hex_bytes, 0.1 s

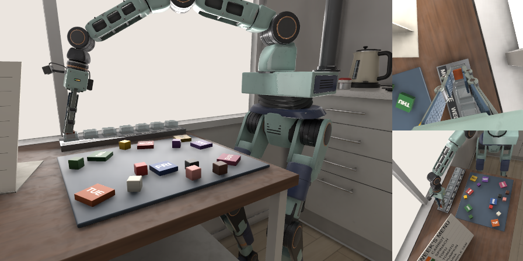R -421 164 773, -20 97 -13, -53 1 85, 24. Base. Camera 235, 0 23 97, 100 0 0

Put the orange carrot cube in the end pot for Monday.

800800800800800800B82800800800
